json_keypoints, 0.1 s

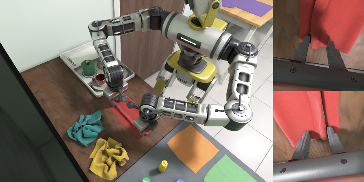R 428 -158 22, -5 -6 -100, 99 -15 -4, 35. L 461 54 22, -4 1 -100, -99 15 4, 36. Base. Camera 813 236 750, -53 -38 -76, -63 78 5
{"right": {"points": [433.9, -150.2, 141.9, 400.5, -153.4, 23.4, 455.2, -161.8, 21.1]}, "left": {"points": [465.3, 52.8, 141.9, 433.2, 58.0, 23.1, 488.3, 49.5, 20.9]}, "base": [0.0, 0.0, 0.000]}

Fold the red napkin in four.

{"right": {"points": [415.4, -146.3, 140.3, 399.0, -152.2, 18.4, 453.3, -160.6, 24.0]}, "left": {"points": [446.8, 54.7, 140.3, 431.7, 57.3, 18.1, 486.5, 48.8, 23.8]}, "base": [-0.2, 0.0, 0.000]}
